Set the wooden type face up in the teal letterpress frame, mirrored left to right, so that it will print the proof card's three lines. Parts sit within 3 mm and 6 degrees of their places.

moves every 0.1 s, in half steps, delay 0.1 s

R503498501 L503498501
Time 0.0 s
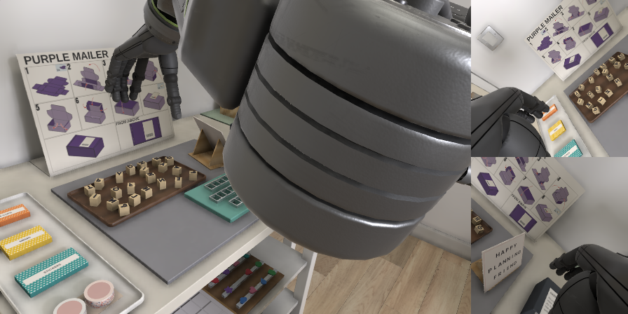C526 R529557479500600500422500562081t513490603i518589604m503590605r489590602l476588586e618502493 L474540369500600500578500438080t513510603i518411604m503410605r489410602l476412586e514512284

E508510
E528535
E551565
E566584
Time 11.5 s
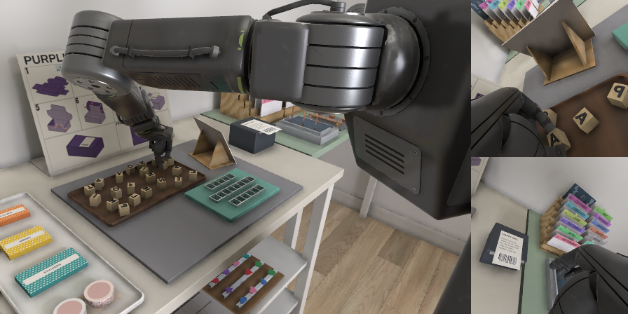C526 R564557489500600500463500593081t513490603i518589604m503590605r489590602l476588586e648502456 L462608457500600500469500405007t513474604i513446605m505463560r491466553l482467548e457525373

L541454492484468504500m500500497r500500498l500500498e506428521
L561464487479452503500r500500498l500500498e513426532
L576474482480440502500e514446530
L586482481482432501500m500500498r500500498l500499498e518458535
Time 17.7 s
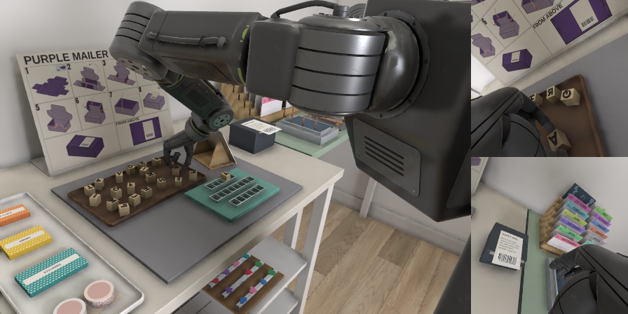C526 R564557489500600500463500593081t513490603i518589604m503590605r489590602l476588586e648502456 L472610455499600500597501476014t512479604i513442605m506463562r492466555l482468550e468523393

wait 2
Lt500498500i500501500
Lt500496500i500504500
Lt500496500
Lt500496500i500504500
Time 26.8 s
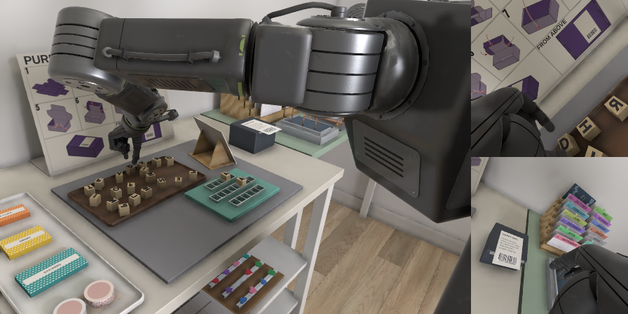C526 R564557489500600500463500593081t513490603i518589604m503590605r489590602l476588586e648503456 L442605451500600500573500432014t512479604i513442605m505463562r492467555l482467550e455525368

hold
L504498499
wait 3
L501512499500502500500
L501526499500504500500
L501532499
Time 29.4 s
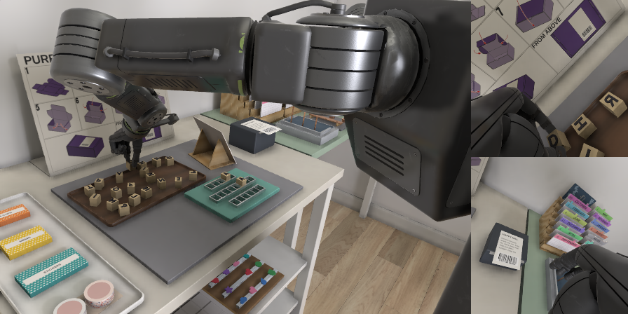C526 R564557489500600500463500593081t513490603i518589604m503590605r489590602l476588586e648502456 L443606451500600500571500430007t512475604i513447605m505463558r492466552l483467547e455525368

L549470479485562489500m500500498r500500498l500500498
L566478472482584489500m500500498r500500498
L581486466482600492500e492474477
L588492465485608492500m500500498r500499498l500499499
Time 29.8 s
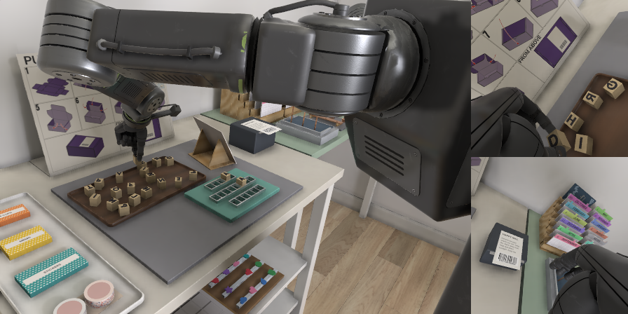C526 R564557489500600500463500593081t513490603i518589604m503590605r489590602l476588586e648502456 L447601449503600494555493417007t512475604i513447605m505463556r492467550l483467545e454521363

L591494463486612497500
L591496463490614498500
L592498461492614500500
L592498461494614500500m500499499r499499499l500499499
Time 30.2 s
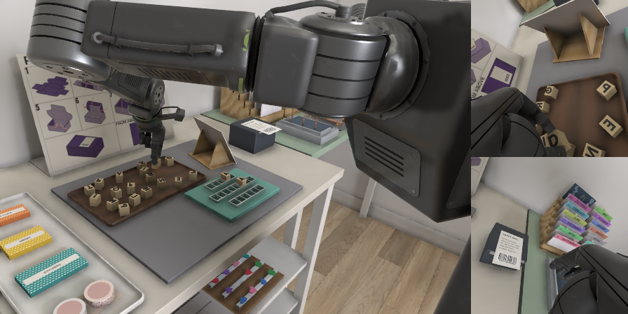C526 R564557489500600500463500593081t513490603i518589604m503590605r489590602l476588586e648502456 L462600442498599483493483402007t512475604i513447605m505463554r492466548l482466544e453518361

L594500460496614501500e502508511
L592498458499614499500e504508516
L594498457500614497500e505510520
L594498457500612494500e506512524
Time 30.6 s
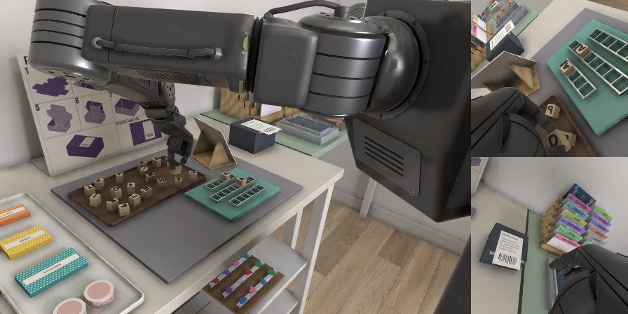C526 R564557489500600500463500593081t513490603i518589604m503590605r489590602l476588586e648502456 L476600436486598485437480425008t512475604i513447605m505462553r491465547l482465543e453520361

L591500457502612493500e509514533
L591500457502612490500e511514539
L590500456500614489500e515516549
L588498457499614484500e519518556
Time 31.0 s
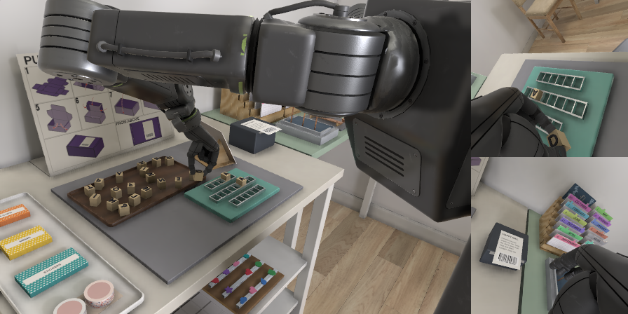C526 R564557489500600500463500593081t513490603i518589604m503590605r489590602l476588586e648502456 L490600430483598496405483475008t512475604i513447605m505462553r491465547l482465543e454521365

L588504457497614481500e524522565
L584508461492610480500e531522575
L571514467491592481500
L553516475489570483500
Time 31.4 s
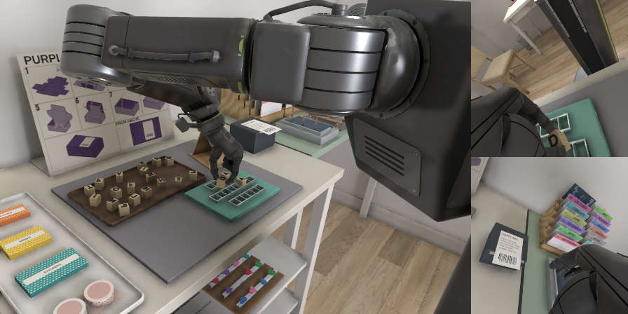C526 R564557489500600500463500593081t513490603i518589604m503590605r489590602l476588586e648502456 L504600424492600503407491536008t512475604i513447605m505462553r491465547l482465543e457524374

L533512483492542488500t502488496r500499500
L516508491
hold
hold
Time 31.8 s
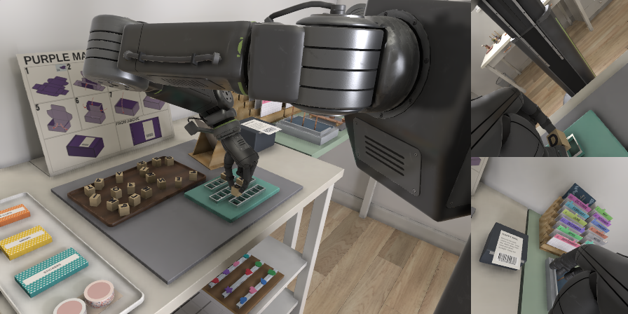C526 R564557489500600500463500593081t513490603i518589604m503590605r489590602l476588586e648502456 L511603421500600500422500563008t513475604i513447605m505462553r491464547l482465543e461527381

hold
hold
L500512497503500500500
L499524496506498500500
L499530496506498500500
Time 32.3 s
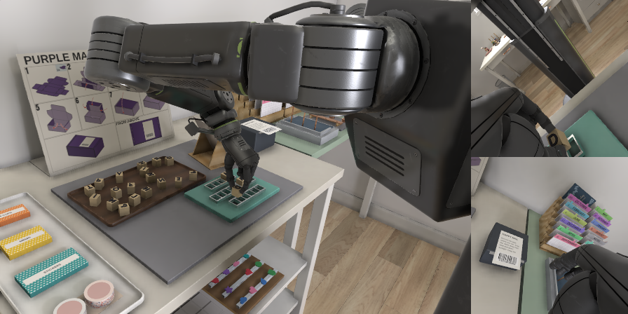C526 R564557489500600500463500593081t513490603i518589604m503590605r489590602l476588586e648502456 L511603421500600500423500563007t513475604i513447605m505462553r491464547l482465543e461527381

L500526497
L500522497
L501518499
hold
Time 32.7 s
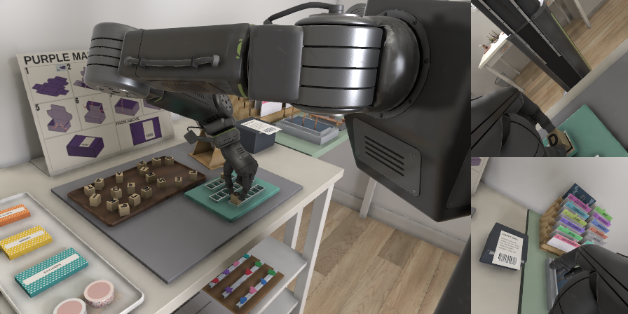C526 R564557489500600500463500593081t513490603i518589604m503590605r489590602l476588586e648502456 L511608421500600502422499563008t513475604i513447605m505462553r491464547l482465543e461530381

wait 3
Lt501494499i501506499
Lt500499500i500500501
Lt500501500i500499500
Lt500502500i500499500
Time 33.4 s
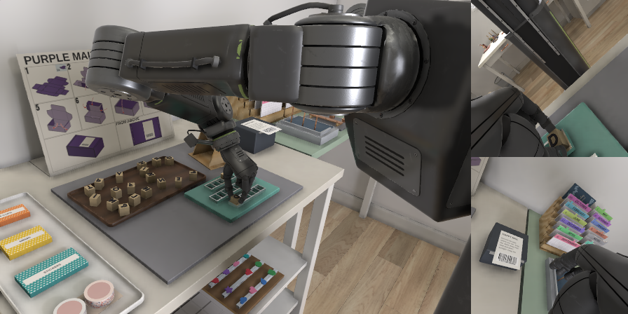C526 R564557489500600500463500593081t513490603i518589604m503590605r489590602l476588586e648502456 L511609421500600502422498563009t513475604i513446606m505462553r491464547l482465543e461530381

L500498497t500502500i500498499
L501492499
L501478499
L499466499501498501500t500501500i500499500m500501504r500500503l500501501
L489462500505484506500i500499500m500500505r500501503l500502504e487470482
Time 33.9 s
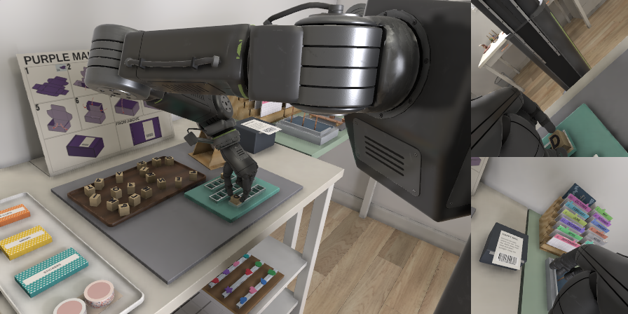C526 R564557489500600500463500593081t513490603i518589604m503590605r489590602l476588586e648502456 L511607421500600502422498563012t513478604i513444605m505462553r491464547l482465543e461530381

L472466502508466512500t500501500m500500505r500502506l500501503e479466465
L449474504508438517500t500501500m500500505
L428482507508416520500i500499500m500500502r500500503l500500501
L413488509506398519500m500500502r500500502l500500501
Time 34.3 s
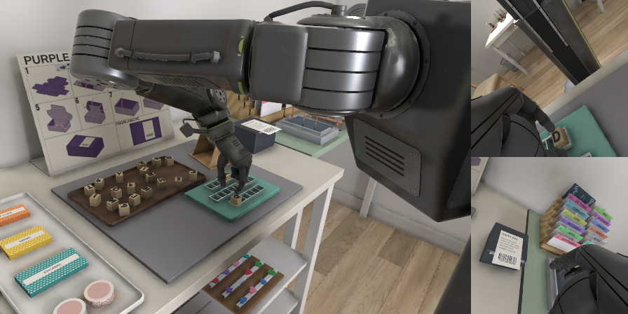C526 R564557489500600500463500593081t513490603i518589604m503590605r489590602l476588586e648502456 L507603421494600505414492550013t513478604i513443605m505462558r492466553l482466546e458525376

L408494512503392519500m500500502r500500502l500500501
L406496513501388513500l500500501e480482428
L405498515498388510500l500500501
L403498513500388506500m500501501l500500501
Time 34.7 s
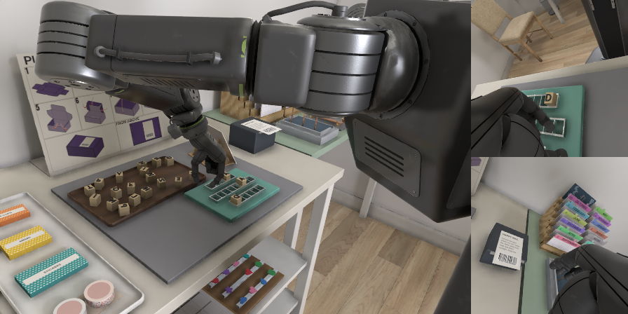C526 R564557489500600500463500593081t513490603i518589604m503590605r489590602l476588586e648502456 L490602423481598498403481487014t513479604i513442605m505463561r492466555l481466548e453523362

L403498513500388503500l501500501
L400498513501388499500l501501502
L400498513504388496500t500501500
L399498511509388495500e498498456
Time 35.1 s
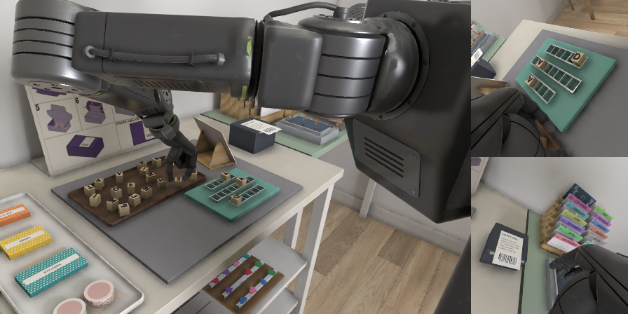C526 R564557489500600500463500593081t513490603i518589604m503590605r489590602l476588586e648503456 L476601425484598488423480439013t513479604i513442605m506463562r492466555l482467549e452521353

L401500510513388493500i499500500e498492456
L402502509519388494500
L403508507524392494500
L421512505526408498500
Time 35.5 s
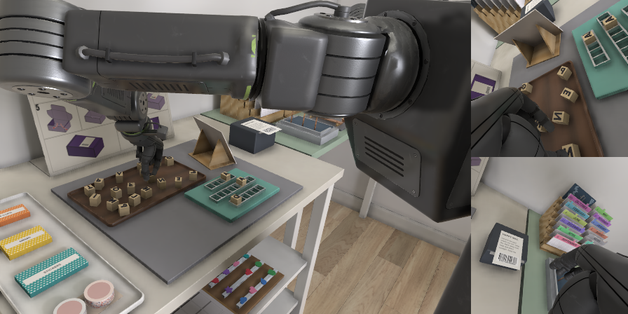C526 R564557489500600500463500593081t513490603i518589604m503590605r489590602l476588586e648502456 L458602427497599488481488403014t513480604i512442605m506463562r492466555l482467550e451521345

L443518503524432500500
L467512503517458501500
hold
L497502500
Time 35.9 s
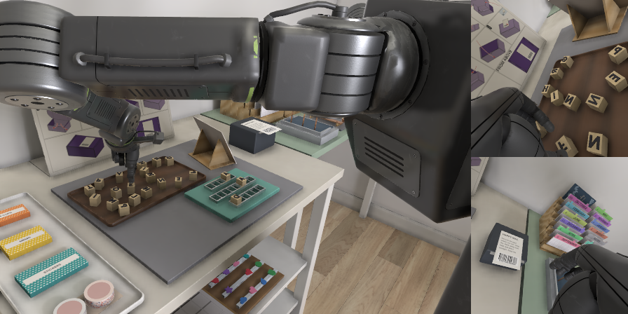C526 R564557489500600500463500593081t513490603i518589604m503590605r489590602l476588586e648503456 L449604428501600499517499402014t513480604i512442605m506463562r492466555l482467550e452522341

hold
hold
hold
L500514497
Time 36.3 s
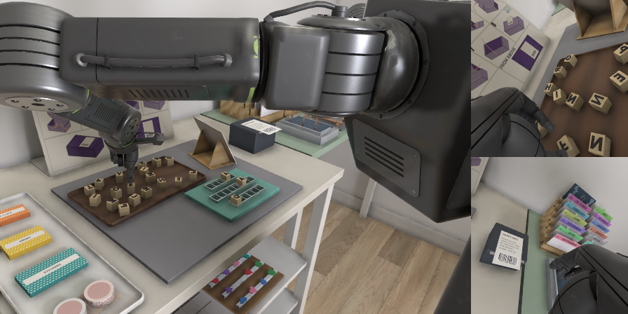C526 R564557489500600500463500593081t513490603i518589604m503590605r489590602l476588586e648503456 L449605428500600500519500402014t513480604i512442605m506463562r492466555l482467550e452523341

L500528497500498503500
L500536497
L501530499
L503520497
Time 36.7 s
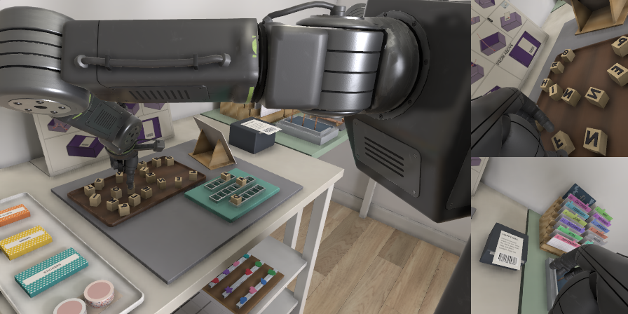C526 R564557489500600500463500593081t513490603i518589604m503590605r489590602l476588586e648503456 L448609428499600500520500402014t513480604i512442605m506463562r492466555l482467550e452524342

hold
L503502497
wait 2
Lt500496500i500504500
hold
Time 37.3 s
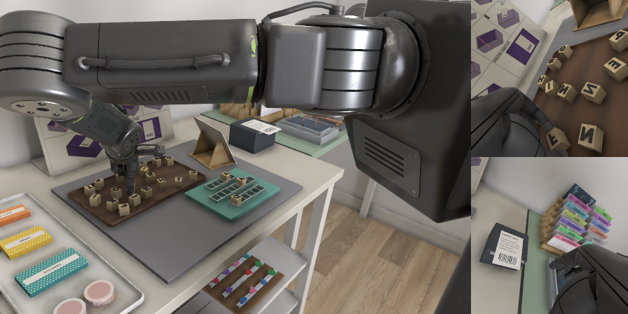C526 R564557489500600500463500593081t513490603i518589604m503590605r489590602l476588586e648503456 L448611428499600500520500402014t513480604i512442605m506463562r492466555l482467550e452525343

Lt500496500i500504500
Lt500497500i501504500
L501496499t500497500i501505500
Lt500498499i500503499
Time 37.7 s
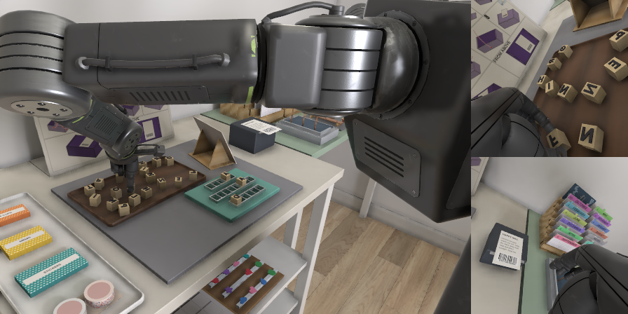C526 R564557489500600500463500593081t513490603i518589604m503590605r489590602l476588586e648503456 L448611428499600500520500402009t513476604i513445605m506464562r492466555l482467550e452525343

L501488499t501493498i501507498m500500498r500500498l500500499
L503480500t501489496i501510496m500500497l501500498
L503464500t501489497r500500497
L506452500499502499500t501489497i502511497m500500497l501500498
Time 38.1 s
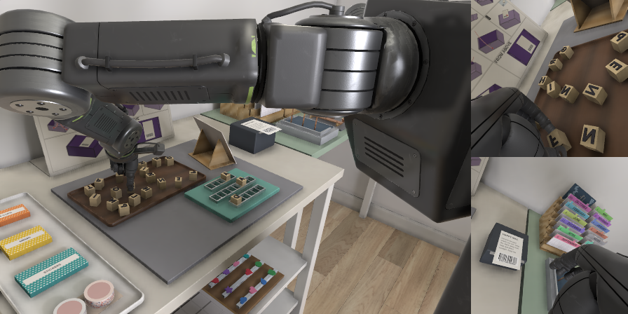C526 R564557489500600500463500593081t513490603i518589604m503590605r489590602l476588586e648503456 L448609428499600500520500402007t513475604i513447605m506463560r492466554l482467549e452524343

L520450501493514498500r500500498l500500498
L539458504487534498500m500500497r500500498l500500498
L570468511480562499500r500500498l500500498
L598478515477586502500e498480557
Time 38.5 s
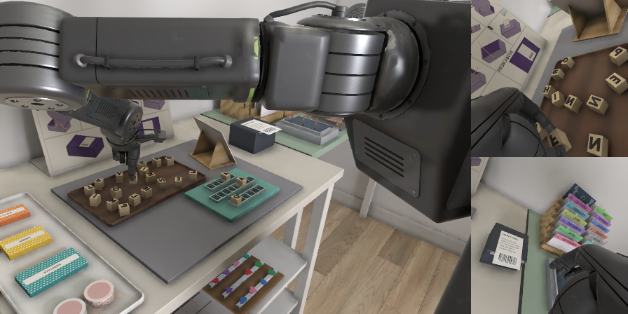C526 R564557489500600500463500593081t513490603i518589604m503590605r489590602l476588586e648503456 L450603428500600498517498401007t513475604i513447605m506463558r492466552l482467547e452522341

L618486519479604503500m500500498r500500498l500499498
L625492518481612503500
L630494517486614505500
L631496515490614504500m500499498r500499498l500499499
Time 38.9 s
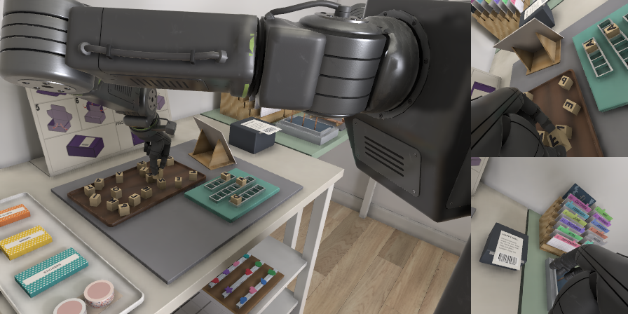C526 R564557489500600500463500593081t513490603i518589604m503590605r489590602l476588586e648502456 L464600430495599487472486405007t513475604i513447605m506463555r492466550l482467545e452520350

L630498514494614503500e516504591
L630500514497614500500e522506594
L628498512500616497500
L627498514502616493500
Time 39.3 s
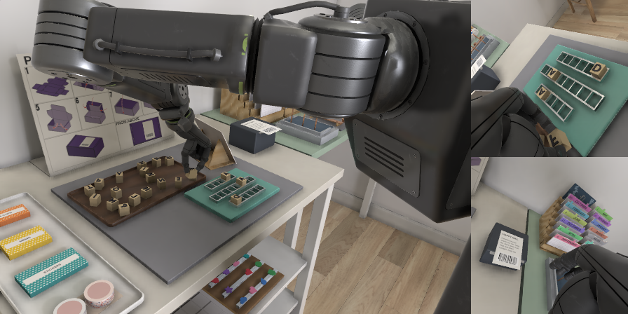C526 R564557489500600500463500593081t513490603i518589604m503590605r489590602l476588586e648503456 L486600434483598489418480446007t513475604i513447605m506462553r492466548l482466543e454520364

L625498512502614490500
L624500514501614486500r500499499l500499499e555528610
L624504514497614481500e568528615
L618508513492610477500
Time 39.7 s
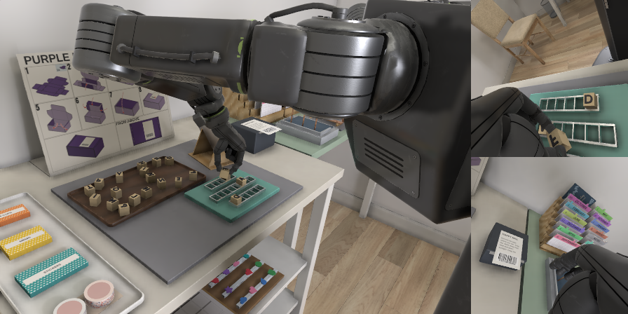C526 R564557489500600500463500593081t513490603i518589604m503590605r489590602l476588586e648503456 L506600436484599501401484506007t513475604i513447605m506462553r492465547l482465543e460524380

L600514511490592477500
L576516509491568478500e569530578
L547512503495542486500
hold
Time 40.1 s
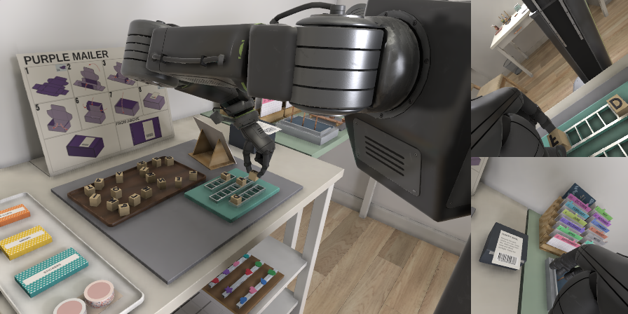C526 R564558489500600500463500593081t513490603i518589604m503590605r489590602l476588586e648502456 L523602439497600501417497556007t513475604i513447605m506462553r492465547l482465542e471529396

hold
hold
L500500500500500500500
hold
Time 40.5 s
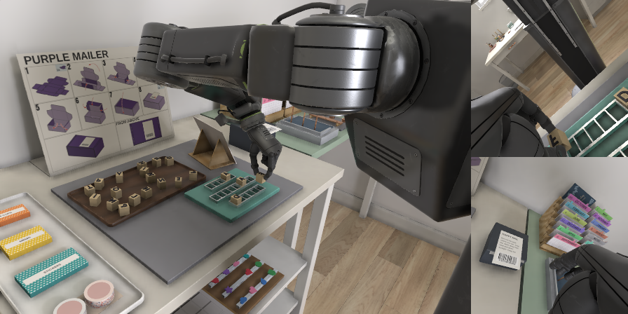C526 R564557489500600500463500593081t513490603i518589604m503590605r489590602l476588586e648502456 L526603439500600500423500564007t513475604i513447605m506462553r492465547l482465542e474530399

hold
L499512499501498499500t502489497r499499500
L497524497502494496500
L497528497
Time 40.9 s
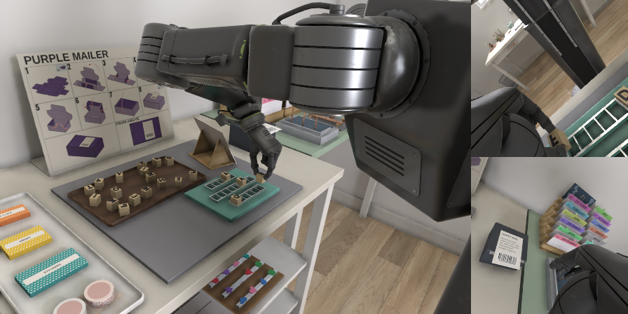C526 R564557489500600500463500593081t513490603i518589604m503590605r489590602l476588586e648502456 L526603439500600500423500563007t513475604i513447605m506462553r492465547l482465542e474530399

L497526497
L499520499
L500518497
hold
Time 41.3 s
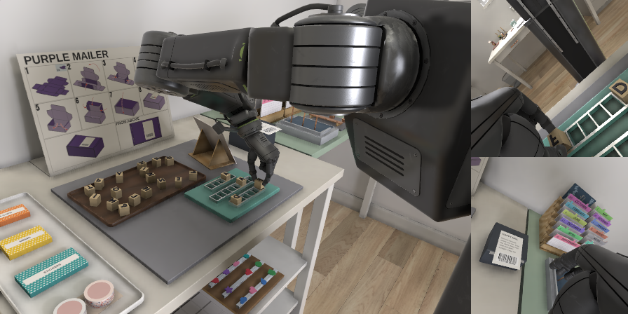C526 R564557489500600500463500593081t513490603i518589604m503590605r489590602l476588586e648502456 L526608439502600501421501561007t514475604i513447605m506462553r491464547l482465542e474533398

hold
hold
hold
hold
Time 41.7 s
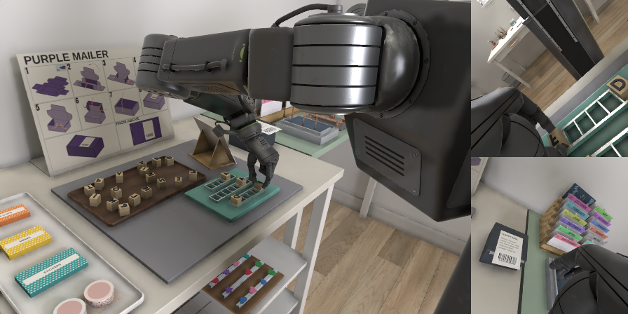C526 R564557489500600500463500593081t513490603i518589604m503590605r489590602l476588586e648502456 L526609439502600501421501561007t514475604i513447605m506462553r491464547l482465542e475534398

hold
hold
L497500497
hold
hold
